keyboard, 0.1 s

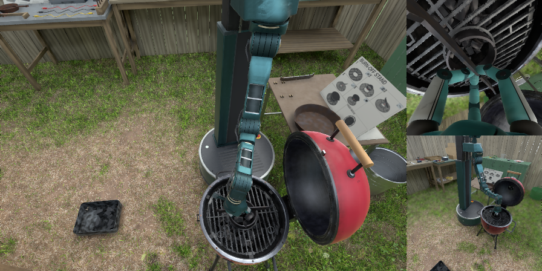R 155 950 351, 35 93 11, 77 -35 54, 0, tips 0 -7 149, 11 6 152, -5 3 150. Base. Camera 1465, -2 77 64, 100 2 0

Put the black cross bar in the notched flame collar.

> f4 z17
